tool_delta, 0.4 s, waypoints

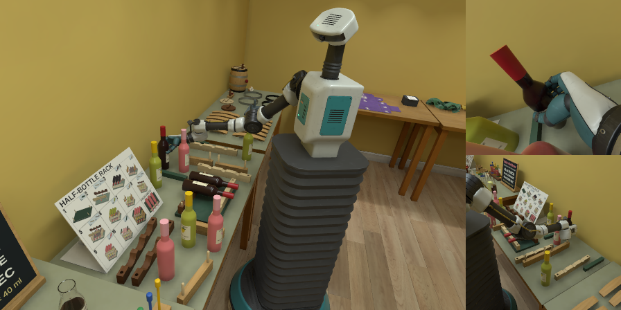R -314 791 1438, -52 43 -74, -82 0 57, 50, tips 15 14 124, 20 79 125, 3 80 125, -13 79 122, -27 86 110. Base. Camera 902, 4 48 87, 100 -7 0

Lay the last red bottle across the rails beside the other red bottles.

R533501484500501499486t503534491i500481497m501489498r501494499l500502500 B500500500
